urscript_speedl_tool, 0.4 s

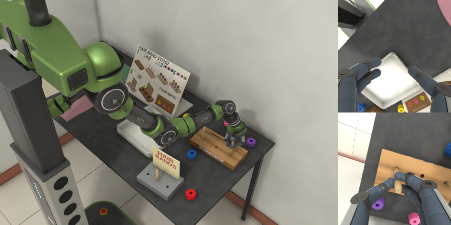R 311 1314 1154, -2 100 -2, -95 -1 32, 0, tips 0 -7 144, 12 8 146, -12 6 145. L -317 1221 1367, 0 100 0, -1 0 100, 50, tips 0 34 145, 12 -33 146, -12 -33 146. Base. Camera 2214, 0 69 73, 100 0 0

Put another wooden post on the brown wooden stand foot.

speedl(in_tool([-0.002, -0.001, 0.036, 0.00, 0.00, 0.00]), a=5) # right
rq_move(255) # right
set_thumb([0.000, 0.000, 0.000]) # right
set_index([0.000, 0.000, 0.000]) # right
set_middle([0.000, 0.000, 0.000]) # right
speedl(in_tool([0.000, 0.000, 0.000, 0.00, 0.00, 0.00]), a=5) # left
rq_move(154) # left
set_thumb([0.000, 0.000, 0.000]) # left
set_index([0.000, 0.000, 0.000]) # left
set_middle([0.000, 0.000, 0.000]) # left
set_base([0.000, 0.000, 0.000])
